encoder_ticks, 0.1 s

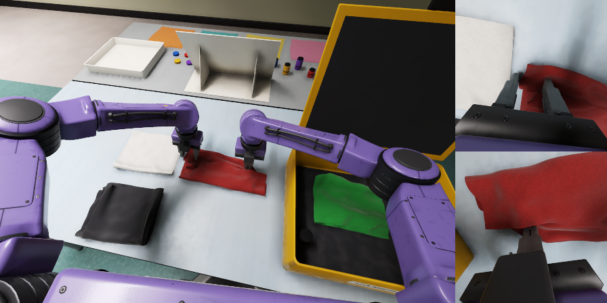R joints 78 19 85 82 -71 -97 -82, 515 -29 20, 0 -1 -100, 8 100 -1, 2. L joints 99 33 57 88 -62 -78 -111, 540 193 19, 1 9 -100, -9 -99 -9, 44. Torso joints 677. Base. Head 6 54. Camera 122 7 643, 58 6 -81, 10 -100 0
2937,2261,3017,2979,1241,950,1121,2,3175,2428,2696,3050,1340,1158,784,44,677,0,0,2048,2113,2667

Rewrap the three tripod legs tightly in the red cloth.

2937,2260,3017,2978,1241,950,1120,4,3171,2426,2695,3047,1337,1162,782,39,677,0,0,2048,2113,2668
